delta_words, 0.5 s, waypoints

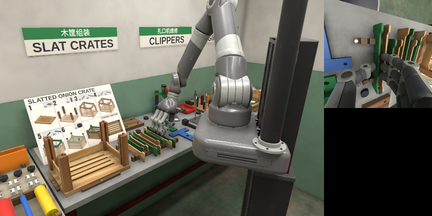R -2 514 1066, -32 91 -28, -68 -42 -60, 11, tips 0 -19 176, 30 17 178, 0 16 178, -30 16 178. Base. Camera 570, 0 34 94, 100 0 0

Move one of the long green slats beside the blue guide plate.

R down 18 tipaway 0 close 1t500500500i500499500m500500500r500501500 B500500500
